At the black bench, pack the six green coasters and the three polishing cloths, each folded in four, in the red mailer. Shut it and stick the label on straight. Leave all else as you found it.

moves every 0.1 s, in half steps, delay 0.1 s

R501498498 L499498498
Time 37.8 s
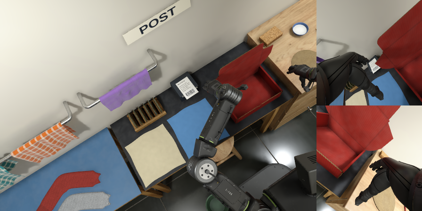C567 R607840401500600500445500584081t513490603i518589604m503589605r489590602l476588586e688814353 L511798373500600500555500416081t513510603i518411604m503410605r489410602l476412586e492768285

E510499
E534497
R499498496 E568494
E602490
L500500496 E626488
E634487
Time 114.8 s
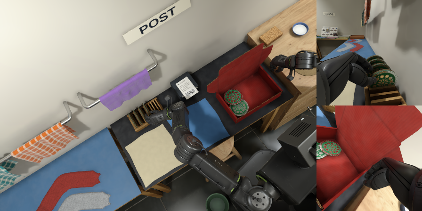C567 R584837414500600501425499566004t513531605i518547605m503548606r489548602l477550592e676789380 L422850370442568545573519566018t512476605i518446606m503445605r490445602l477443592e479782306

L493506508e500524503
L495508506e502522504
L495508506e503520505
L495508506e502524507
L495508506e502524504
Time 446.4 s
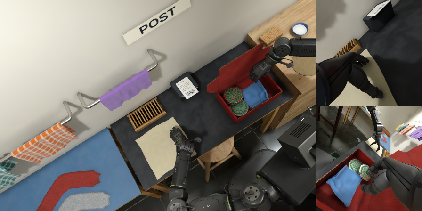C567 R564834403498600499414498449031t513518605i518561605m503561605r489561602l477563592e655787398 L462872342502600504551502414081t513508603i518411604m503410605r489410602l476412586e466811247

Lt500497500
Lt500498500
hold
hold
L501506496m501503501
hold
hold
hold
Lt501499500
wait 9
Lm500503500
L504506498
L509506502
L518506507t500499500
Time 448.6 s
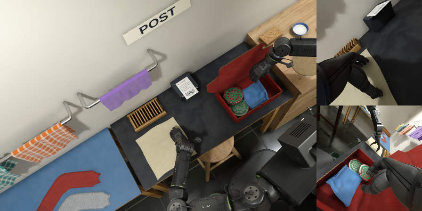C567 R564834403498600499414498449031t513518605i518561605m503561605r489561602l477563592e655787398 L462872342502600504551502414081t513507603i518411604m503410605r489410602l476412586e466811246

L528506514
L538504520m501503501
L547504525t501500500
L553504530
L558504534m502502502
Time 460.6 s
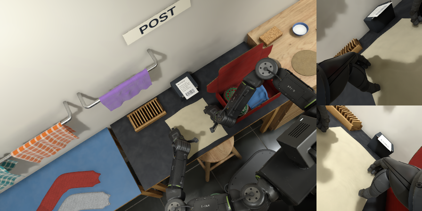C567 R502870367495600499443498582056t512505605i518574605m503573605r489574602l477573592e566786390 L460871342505600504549501413056t513495604i517426605m504427605r490426602l477425592e465807247

R503502500
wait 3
Lm500499500
hold
R504500501 Lm499499500
hold
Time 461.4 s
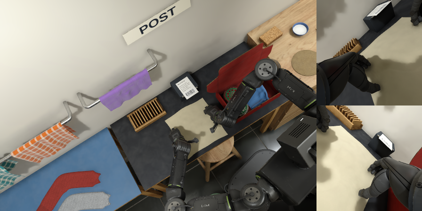C567 R502871367495600499443498582056t512505605i518574605m503573605r489574602l477573592e566786390 L460872342504600504549501413056t513495604i517426605m504427605r490426602l477424591e465807247

hold
Lm500499501
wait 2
R502500501 L503502500
R502502501 L503504500
R502506501 L503508500
R503508500 L503510500
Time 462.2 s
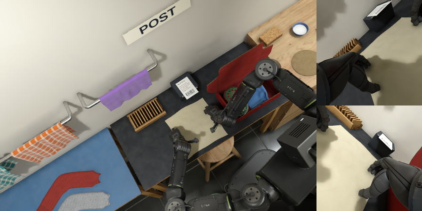C567 R502871367495600499443498582056t512505605i518574605m503573605r489574602l477573592e566786390 L460872342504600504549501413056t513495604i517426605m503426605r490426602l477424591e465807247

R503510500
hold
Rt501499500m501500500
hold
R502508501t500501500i500499500r500496500l500499500 Lt500499500i500501500r500505500l500505500
R500506500t500509500i500494500m500498500r500494500l500496500 Lt501490500i500505500m501502500r500506500l500506500
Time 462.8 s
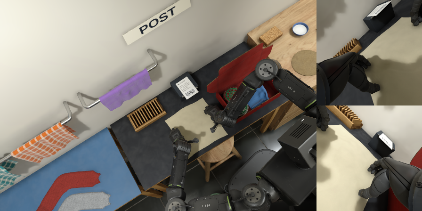C567 R502872367495600498443498582056t513505604i518573605m503574605r489574602l477573592e566787390 L460872342504600504549502413056t512495604i517426605m503426605r490426602l477424591e465807247

Rt501518499i499490500m500495500l499497499 Lt501481499i500509500m501505500
Rt502525496i499487499m500493499r500496500l499499499 Lt502474497i500512500m500507500r500503500l500502500
Rt502524496i500489499m500492499r500496500l499498498 L500508500t502476496i500511499m500509500r500504500l500504500
R502506501t501514497i500491499m500491500r500492500l500494499 Li500510498m500510499r500508500l500508500
Rt500505499m500492500r500492500l500493500 L503506497t500495499m500510500r500509500l500509500
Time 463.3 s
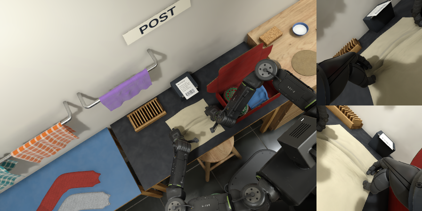C567 R502872368495600499443498582020t514530601i517559604m504567604r489566602l477567592e566787390 L460872342504600504549502413021t514470602i517440605m504433604r490434602l477433592e465807247

Rt499498501m500494501r500492500l500493500 Lt499503501i500503500r500508500l500507500
R504506498t499495502m500496501r500494500l500494500 L503506497t499505502i500500501r500506500l500505500
Rt499494502i500501501 L501508498t499506502r500504500l500504500
Rt499495502r500497500l500497500 Lt499505502i500499501r500503500l500503500
Rt500495502i500502501 Lt499505502m500501502l500502500
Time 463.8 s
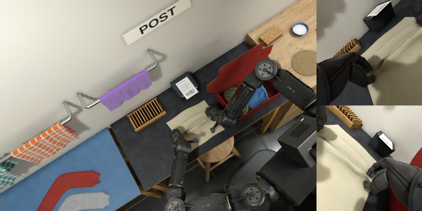C567 R502872368494600499443497582016t513528602i517555604m504559604r489556602l477557592e566787390 L460872342504600504549502413016t513472603i517445604m504441603r490445602l477443592e465807247

Rr500498500l500498500 L503510497r500502500l500502500
R501508498 Lm500502501
Rt500495501m500499501 Lm500501501
Rt499493501i500503500m500500501r500502500l500503500 L503510497t500506501i500498500m500500501r500498500l500498500
Rt499492501i500504500r500505500l500506500 Lt500508501i500497500m500499501r500494500l500494500
R503506500t500492502i500504501r500506500l500506500 Lt500509501i500496500r500493500l500493500
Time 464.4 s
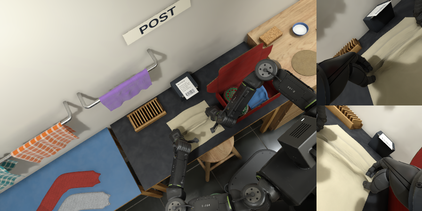C567 R502872368494600499443497582018t513527603i517556605m504559604r489554602l477555592e566787390 L460872342504600504549502413017t513472603i517444605m504442604r490447602l477445592e465807247

Rt500492502i501503501m500501501l500504500 Lt500509501m500498501
Rt500491502 Lt500509501
R501508498t499497501i500498500m500497501r500497500l500497500 L501508498t500502501i500503500m500502501r500503500l500503500
Rt500504499i500496499m500499500r500495500l500495500 Lt500495500i500502500m500500501r500505500l500505500
Rt501513496i500492498m500498499r500495500l500495500 L501510498t501486497i500506499m500502500
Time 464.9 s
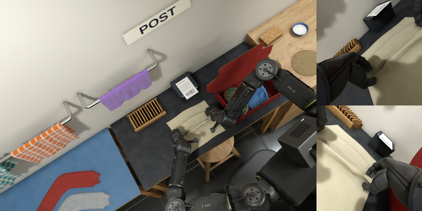C567 R502872368494600499443498582022t513524604i518559605m504559605r489559603l477561592e566787390 L460872342504600504549502413023t513477603i517441605m504441604r490440602l477439592e465807247

R503506500t502520494i500490497m500496499 Lt502479493i500509497m500504499r500503500l500503500
L501508498i500509498m500505499r500502500l500502500
R503506500i499495499m500497500r500498500l500498500 Lt501491496m500504500r500502500l500502500
Rt501507498i499494499m500497500r500497500l500497500 L503506497i500505499m500503501r500502500l500502500
Rt501507497m500496500r500497500l500497500 L503508497t500494498i500506498m500503500r500502500l500503500
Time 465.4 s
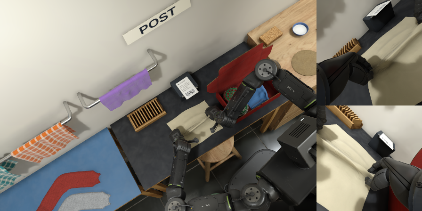C567 R502872368495600499443498582001t514539600i518551603m504555603r489554602l477556592e566787390 L460872342504600504549502413001t514461599i517449604m504446603r490446602l477444592e465807247

Rt501508497i500492498m500496500r500497500l500497500 Lm500503500r500502500
Li500506498m500503500r500502500l500502500
Rt501509496m500496499r500498500l500498500 L501510498t500493497i500507498
Ri500491498r500498500 Lm500503500l500501500
Rt501510496m500497500l500499500 Lr500501500
R501508498i499491497m500497500l500499500
Rt501511495i499490496m500496499r500498500l500498500 L501508498m500503500
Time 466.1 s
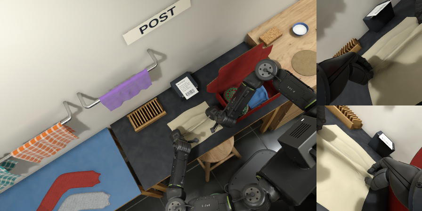C567 R502872368494600499443497582000t514539601i518550604m504551603r489549602l476551592e566787390 L460872342504600504549502413000t514461600i518449604m504448603r490449602l477448592e465807247

hold
R503508500 L501510498
Lt500492497i500507498
Ll500501500
Rt501511495 Lm500503500
Li499508498r500501500
Lm500504500
R503506500t501514493i500488496m500495499 L501510498t501489495i500510497m500505500
R503504500t502515493 L501508498t501487494i500511496m500505499r500501500l500501500
R503502500 L501506498m500505499
R501500498t502515492i499487495m500495498l500499500 L501502498l500501500
R502496501t502515492m500494498r500499500 L501500498r500501500
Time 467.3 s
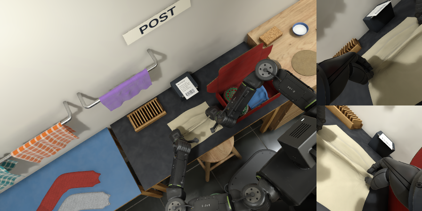C567 R502872367494600499443498582000t514539601i519550605m503551604r489547602l476549592e566787390 L460872342504600504549502413000t514461600i517450604m504449604r490451602l477450592e465807247

R502492501 L501494498t501486494m500506499l500501500
R503486500 L503488497i500512496
R503480500t502515492i498486495 L503482497t501486493r500501500
R504476498 L503476500t501486493i499514495m500506498r500502500l500502500
R503470500r500499500l501499500 L503470500t501485492
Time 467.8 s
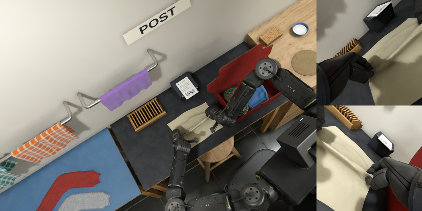C567 R502870367495600499443498582000t514540601i519550605m503549604r489546602l476548592e566786391 L460871342505600504549501413000t515460601i519449605m503451604r490453602l477451592e465806247

R503468500t502516492 L502466501m501505498
R502466501m501496498 L501464498i499515495m501505498
R503468500e504478501 L501466498
R501470498i498485494m500495498e503478500 L503470500m500506498r499501500
R501476498e501482498 L503476500t501484491l500501500
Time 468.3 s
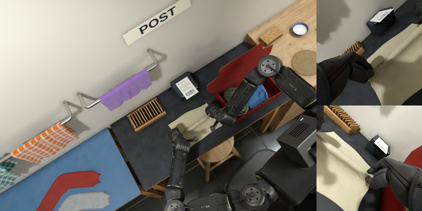C567 R502864367495600499443498582000t514540601i518550605m504549604r489545602l477547592e568782391 L460864341504600504549501413000t515460601i518449605m504451604r490454602l477453592e465804246

R503486500i499485494 Li499515494
Rl500499500 L503494500t501483491r500501500
hold
hold
Ll500501500
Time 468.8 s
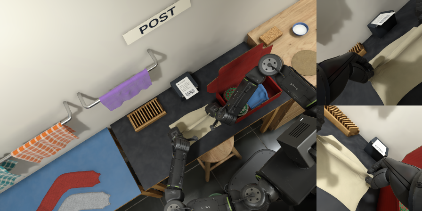C567 R502860367495600499443498582000t513540601i518550605m503548604r489545602l477546592e568779391 L460861342504600504549501413000t515460601i519449606m503452605r489456602l477454592e465802245

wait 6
R503490500500502500500 L503490500
R504480498 L503478500
R504468498 L504464498500498503500
R505460497 L505456497
R507454495497500500500 L505452494
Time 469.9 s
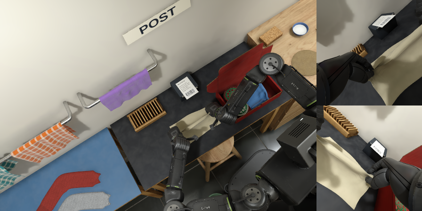C567 R502857367495600499444498583000t513540601i518550605m503548604r489545602l477546592e569778391 L460857341504600504549501413000t515460601i519449606m503452605r489456602l477455592e464802245

R509452492e511466499 L506452490500502500500
R513454485497498497500 L510450485497502497500
R517454478495498496500e506454490 L517452478496504499500m500506497
R519462472495496496500e503452487 L519462472494502498500
R523472467494496495500e501462487 L523472467494504498500
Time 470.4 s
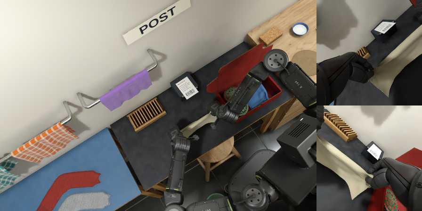C567 R504847364496600496443501582000t513540601i518550605m503548604r489545602l477546592e571771391 L462847338504600502548500412000t515460601i519449606m503453604r489456602l477455592e465798242

R524482463494496495500e499472489 L524482463493504496500
R527488460494496495500e500486494 L527486460491504495500
R528490455494496495500e497488492 L530492457491502495500
R531494455492494493500e496482489 L531494455491502495500
R529498454491494495500e493474481 L531498455491502495500
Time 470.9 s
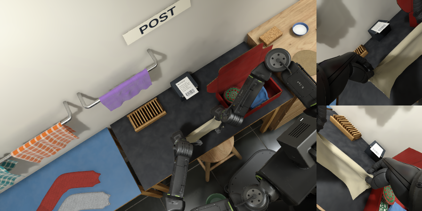C567 R509844356500600492441506580000t513540601i518550605m503548604r489545602l477546592e571764389 L467844330507600497546494412000t515460601i519449606m503453604r489456602l477455592e466795236

R530500457491494495500e492480482 L530500457493504496500
R527504460494494495500e492488488 L526502461493504496500
R524504466494496495500 L523504464493502496500
R518504473495496496500 L519504472494502498500
R516502479 L516504479496502499500m501504498
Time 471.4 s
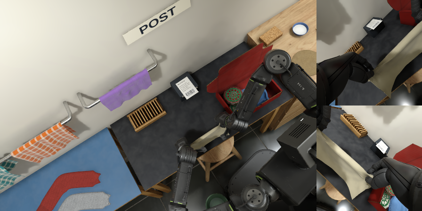C567 R515844347504599487438512577000t513540601i518550605m503548604r489545602l477546592e570761386 L472844321510599492544488411000t515460601i519449606m503453604r489456602l477455592e468794229

R510502488497498497500 L510502488
L507500495498500499500
L504498498498500499500
hold
hold
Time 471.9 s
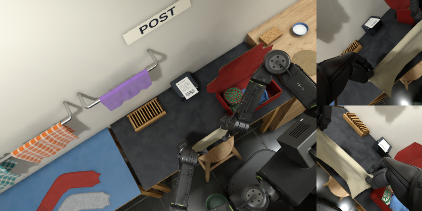C567 R516845345505599485437515576000t513540601i518550605m503548604r489545602l477546592e569761386 L474845319510599490544486411000t516460601i519449606m503453604r489456602l477455592e469794227

hold
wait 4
R500504503 L499506504
R498512509 L498512509
R494520513 L493520515
R491524519 L491522519
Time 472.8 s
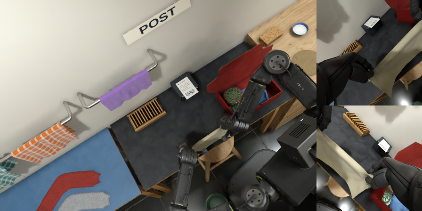C567 R516846345505599486437515576000t513540601i518550605m503548604r489545602l477546592e569762386 L473846319510599490544486411000t516460601i519449606m503453604r489456602l477455592e469794228

R488524524 L488524524
R486524528502502501500 L488524526502498501500
R485522529 L485522529
R484520531 L484520531502496501500
R484520531500504500500e500512506 L484518531e490504536
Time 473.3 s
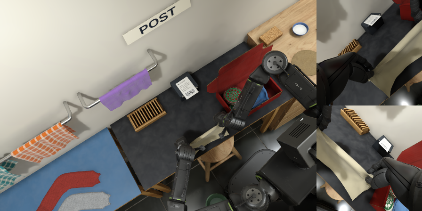C567 R512851350505599486438514577000t513540601i518550605m503548604r489545602l477546592e569766387 L470851324510599490544486411000t516460601i519449606m503453604r489456602l477455592e467797233

R484520531e499512504 L484518531500496500500
R484520531499506502500 L482518530
R484520531e502530513 L484520531
R484522531500506503500e504542517 L485522529
R485524529502506501500e503544515 L485524529500498503500
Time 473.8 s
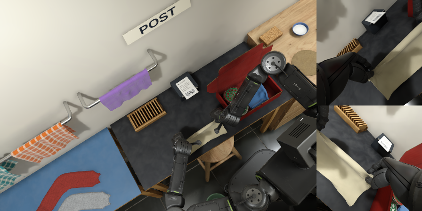C567 R509855356505599485440515578000t513540601i518550605m503548604r489545602l477546592e569769389 L466855330511599490546486412000t516460601i519449606m503453604r489456602l477455592e465798240

R486526528 L486526528502496501500
R486526528502504501500 L485526527
R488528526500504500500 L486526525
R488528526500504500500e499534507 L486528525499498502500
R488528524e502546510 L486528525
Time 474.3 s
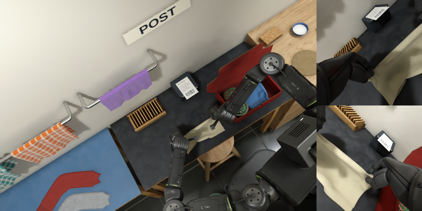C567 R505861363504599485443514581000t513540601i518550605m503548604r489545602l477546592e569777391 L462861337511599491547486413000t516460601i519449606m503453604r489456602l477455592e464801247

R488528524 L488528524
R490528521 L489526522
R491524519 L491524519
R493520515 L493520515
R495516512e502528504 L496514510
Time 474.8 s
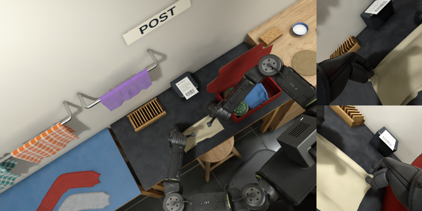C567 R502868368504599485444515581000t513540601i518550605m503548604r489545602l477546592e569784393 L459868342511599490548486413000t516460601i519449606m503453604r489456602l477455592e464804253

L499508507
L500502503
hold
hold
hold
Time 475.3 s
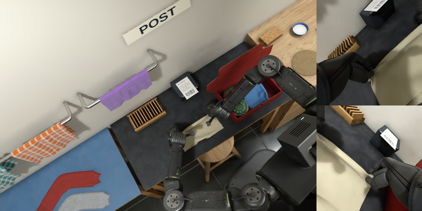C567 R501870370504599485444515581000t513540601i518550605m503548604r489545602l477546592e570788393 L458870344511599490548486413000t516460601i519449606m503453604r489456602l477455592e464804255

R502498501m501495498 L502498501
R502498504t502509496i499489496m501497499r500501500l499502500 Lt499489495i498512496m500503499r500499500l500498500
R500498506t500496501i500496498m501501500r500505500l500505500 L500498506t498503500i498504498m500498500r500494500l499494500
R499498507t500488503i500501500m500503501r500507500l499507500 L498496506t497511503i499500500m500496501r500493500l500494500
R496496507t499481503i500507500m500509501r500507500l500508500 L496496507t498518503i500494500m501490501r500490500l500491500
R496496507t499487503i500504501m500504501r500504500l500504500 L496494507t498513502i500496500m500496501r500496500l501496500
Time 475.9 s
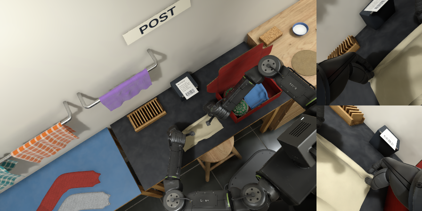C567 R500870370504599485444514581001t513536602i518549605m504550604r489549602l477550592e570788393 L458870345511599490548486413001t514464602i518450605m503451605r489451602l476450592e464804255

R496494507t500490501i500507500m500506500r500507500l500507500 L498494509t499510501i500493500m500494500r500494500l500493500
R498492509t500498500i500502500m500501500r500504500l500504500 L498490509t500502500i500498500m500499500r500498500l500497500
R496486510t500494500i500507500m500506500r500508500l500508500 L496486510t500505500i500494500m500494500r500493500l500493500
R496478507t500499500i500501500m500501500r500502500l500502500 L495478509t500501500i500499500m500498500r500498500l500497500
R494470500t500494500i500506500m500506500r500506500l500506500 L495470506t500506500i500494500m500493500r500493500l500493500
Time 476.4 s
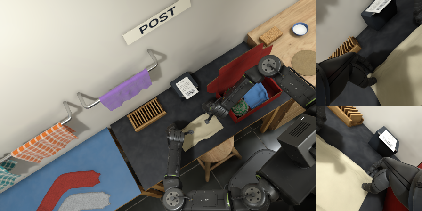C567 R499869372504599485444514581024t512521605i518558605m503558605r489558602l477560592e570787393 L457869346511599490548486413023t512479605i518443605m503443605r489443602l477441592e464804257

R492466493t500499500i500501500m500501500r500501500l500501500 L497466500t500502500i500498500m500498500r500498500l500498500
R494468489t500494500i500506500m500506500r500506500l500506500 L500466497t500507500i500494500m500494500r500494500l500494500
R494472489t500498500i500501500m500501500r500501500l500501500 L500472494t500502500i500499500m500499500r500499500l500499500
R495478490502494501500t500493500i500506500m500506500r500506500l501506500 L504478493502506501500t500506500i500494500m500494500r500494500l500494500
R495484490500484503500t500499500i500501500m500501500r500501500l501501500 L506482490503514500500t500502500i500498500m500498500r500498500l500499500
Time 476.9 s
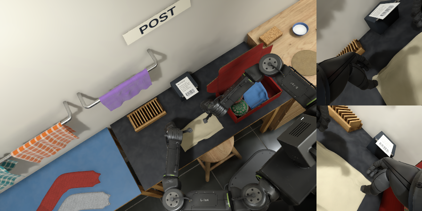C567 R497862371504599485444514581036t512515605i518564606m503564605r489564602l476566592e570784393 L456862347511599490548486413036t512485605i518436605m503436605r489436602l476434592e463801256

R495484488502474504500t500496500i500504500m500505500r500505500l500504500e506484502 L513482485503522500500t501505500i500495500m500495500r500495500l501496500
R495482485502466504500t500499500i500501500m500502500r500502500l500501500 L516480482503528500500t501502500i500498500m500499500r500499500l500499500
R494480482502462504500t500497500i500503500m500503500r500503500l500503500 L520478477503532500500t500503500i500497500m500497500r500497500l500496500
R494480482502458504500 L522476477504536501500t500502500l500498500
R493480483503458505500t500498500i500502500m500502500 L521478476506536500500t500502500i500498500m500498500r500497500l500498500e502486473
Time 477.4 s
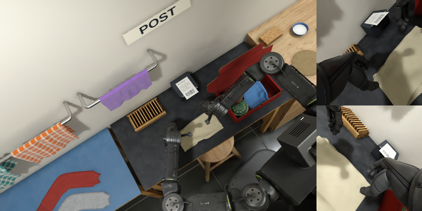C567 R495859369504599487429512570044t512511605i518568606m503568605r489569602l477570592e570781393 L458859344509599491534488407045t513490605i518432605m503432605r489431602l477429592e463800251

R493482483503456505500t501498500i500502500r500501500l500501500 L521482479506538500500t500502500i500498500m500498500l500499500
R492486485502458504500r500501500 L520486477504538498500
R492490488502458504500t500498500m500501500r500502500l500501500 L520490480503538500500t500502500l500499500
R491492489500458506500 L521494481504540501500i500499500m500499500
R492494491500460506500i500501500m500501500l500501500e507494504 L523496483504542501500r500499500
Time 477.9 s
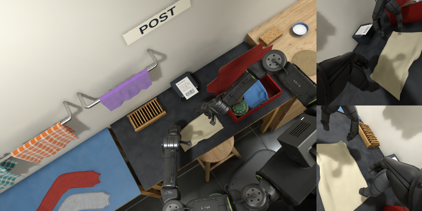C567 R493856365505599491410508544049t513508605i518570606m503570605r489571602l477573592e572779395 L461855339506599492506492401051t513492605i518429605m503429605r489429602l476427592e464798245

R494496492500460506500m500501500 L526496483506542500500i500499500
R494496492502460504500t500499500i500502500m500502500r500501500l500501500 L527496484506542500500t500501500i500499500m500499500r500498500l500499500
R494496495503460505500i500501500 L529498485506542500500
R494496495503460505500t500498500i500501500r500501500l500501500 L529498488504544501500t500501500i500499500m500499500
R494496495503462505500t500499500 L530498489503544500500
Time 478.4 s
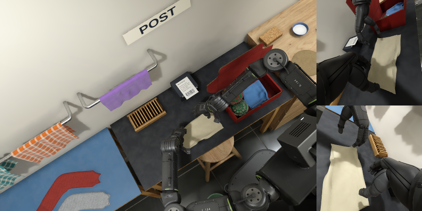C567 R491855364504600494401505514053t512507605i518572606m503572605r489572602l477574592e574778395 L466855335504600495475496403053t513494605i518428605m503428605r489427602l476425592e465798243

R495498493502462504500t500499500i500501500m500501500r500501500 L531498492504544498500t500501500i500499500m500499500l501499500
R494498492502462504500e495498496 L532498493504542498500e498502514
R494498492502460504500t500498500i500501500m500501500r500502500l500501500e493504496 L534498495506542500500t500501500i500499500m500499500r501499500
R492496491502460504500m500501500e494510498 L537498497504542501500
R491498489502460504500i500502500m500501500l500502499e493526499 L537498500504542501500t500501500i500499500m500499500r500499500l499498499
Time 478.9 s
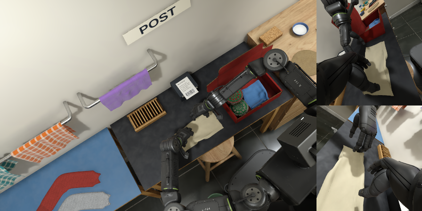C567 R489854362502600497401502485055t512506605i518573606m503573605r489574602l477575592e573778395 L472854333502600497445499416055t513495605i518427605m503427605r489426602l477425592e465799244

R485500487500462506500m500501500e493536499 L540500506504542501500t500501500r500499500
R479504484502462504500t500499500m500501500r500501500e488546495 L543502511506540500500t500502500i500499500m500498500r500499500
R473508479502466504500m500501500e481550489 L552508519504534501500i500499500r500499500
R469510478502470504500m500501500e472548481 L556510524503528500500i500499500r500499500
R471510478502476504500 L553510525503522500500
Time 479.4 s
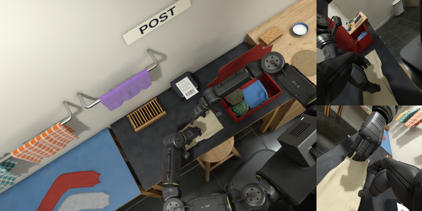C567 R485855360500600498409500458058t512504605i518575606m503575605r489575602l477574592e571785394 L481855335501600501423501437058t513496605i518425605m503425605r490425602l477426592e464801249

R478508483500482503500 L541508520501518498500
R488506490 L526506512
L515502505500504500500
R501500498
R504498498502500501500
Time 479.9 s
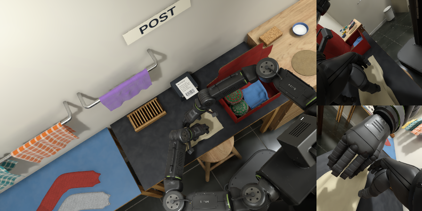C567 R480857357499600498415499447059t512504605i518575606m503575605r489575602l477574592e567791391 L489857339502600501416502446059t513497605i518425605m503424605r490424602l477426592e464803255

hold
hold
hold
R500506503 L499506504e499514507
R496514505500502500500 L498514509
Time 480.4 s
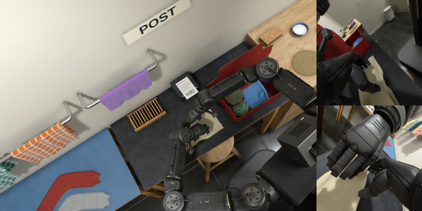C567 R480857356499600499415499447059t512504605i518575606m503575605r489575602l477574592e567791391 L489857339502600502416502446059t513497605i518425605m503424605r490424602l477426592e464803255

R493524508500504500500 L497524516
R491530511 L497530519500498500500
R492536509500504500500 L498536517
R495538506500504500500 L500538516
R499540504 L501540508502498501500
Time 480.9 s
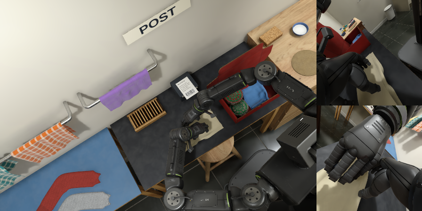C567 R478863358499600499414499449059t512504605i518575606m503575605r489575602l477574592e566796390 L488863342502600501416502446059t513497605i518425605m503424605r490424602l477426592e464807258

R502540501 L500540506
R503534500 L502534501
R503524500 L503524500
R503512500 L503512500
hold
